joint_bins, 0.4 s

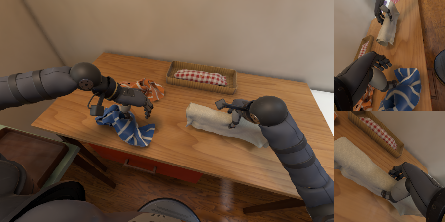R joints 34 29 -37 125 21 -103 46, 493 -141 944, 0 0 -100, 100 1 0, 43, tips 17 19 124, 21 76 125, 4 76 125, -13 76 121, -27 72 109. L joints 70 76 -76 131 86 -53 -6, 400 202 972, 0 1 -100, -50 86 1, 44, tips 14 -17 124, 21 -76 125, 4 -77 125, -12 -77 122, -28 -79 109. Torso joints 703. Base. Head 15 52. Camera 123 19 1408, 59 16 -79, 26 -97 0

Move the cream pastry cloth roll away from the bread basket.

121 146 145 130 143 138 119 74 128 128 128 128 128 128 128 128 128 128 128 128 128 128 128 128 128 128 128 128 128 128 118 128 128 128 128 128 128 128 128 128 128 128 128 128 128 128 128 128 128 128 128 128
